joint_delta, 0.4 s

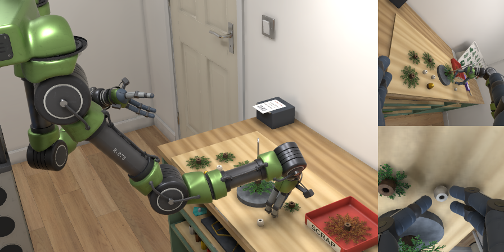R joints 9 28 71 32 -79 147, 640 -231 40, -22 18 -96, -86 -50 10, 23, tips 0 -21 145, 12 20 146, -12 19 146. L joints 49 -12 113 113 -102 67, 448 288 222, 81 -54 -22, -19 -61 77, 126, tips 0 75 145, 12 -74 147, -12 -74 147. Torso joints 621. Base. Camera -57 -1266 1005, 34 81 -48, 91 -41 -6

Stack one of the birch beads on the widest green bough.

R500499484502516491488t500506500i500493500m500493500 B500500500
